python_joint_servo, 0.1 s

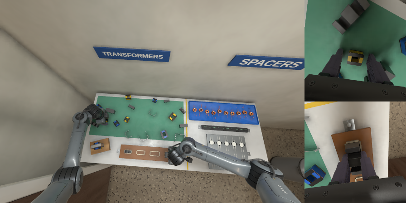R joints 16 34 -74 103 -58 -61 44, 196 -117 838, 0 0 -100, -100 7 0, 27. L joints 7 14 4 68 -44 -71 -44, 431 336 814, 0 0 -100, 99 16 0, 55. Torso joints 626. Base. Head 0 69. Camera 216 0 1733, 36 0 -93, 0 -100 0
right.servo_j([0.275, 0.597, -1.286, 1.793, -1.016, -1.063, 0.766])
right.gripper.move(0.027)
left.servo_j([0.115, 0.246, 0.065, 1.187, -0.768, -1.232, -0.769])
left.gripper.move(0.055)
torso.move(0.626)
base.move(0.000, 0.000, 0.000)
head.move(0.001, 1.201)

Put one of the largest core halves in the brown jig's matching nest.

right.servo_j([0.275, 0.598, -1.290, 1.792, -1.007, -1.063, 0.760])
right.gripper.move(0.040)
left.servo_j([0.115, 0.246, 0.066, 1.188, -0.770, -1.233, -0.769])
left.gripper.move(0.028)
